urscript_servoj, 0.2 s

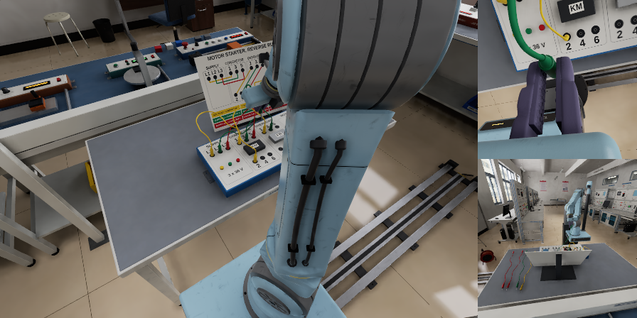R joints -24 3 -60 122 19 44 115, 428 -194 1091, 45 -1 -90, -5 -100 -1, 10. Torso joints 496. Base. Head -32 49. Camera 6 144 1480, 56 -34 -76, -52 -85 0
servoj([-0.4143, 0.0610, -1.0544, 2.1315, 0.3265, 0.7636, 1.9990])
rq_move(218)
set_torso([0.496])
set_base([0.000, 0.000, 0.0000])
set_head([-0.5526, 0.8588])

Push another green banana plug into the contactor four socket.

servoj([-0.1649, 0.0979, -0.9120, 2.1573, 0.5992, 0.7810, 1.5842])
rq_move(255)
